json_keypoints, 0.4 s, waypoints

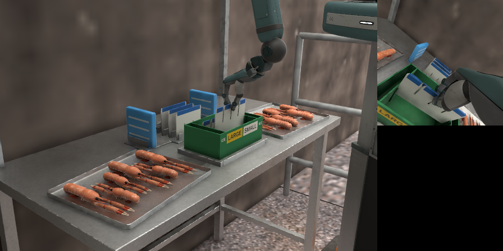R 292 -326 154, 9 -6 -99, 49 -86 10, 0, tips 14 39 124, 24 52 125, 6 54 125. Base. Camera 787 887 522, -26 -91 -32, -96 28 0
{"arm": {"points": [280.9, -318.5, 273.1, 286.6, -317.0, 152.8, 296.5, -334.3, 154.8], "thumb": [14.5, 38.7, 124.3], "index": [23.9, 51.7, 125.1], "middle": [5.8, 54.1, 125.0]}, "base": [0.0, 0.0, 0.000]}

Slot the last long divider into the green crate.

{"arm": {"points": [281.0, -317.6, 224.9, 286.6, -315.9, 104.6, 296.4, -333.2, 106.5], "thumb": [15.3, 44.5, 122.8], "index": [23.0, 48.5, 124.2], "middle": [5.7, 52.0, 124.0]}}
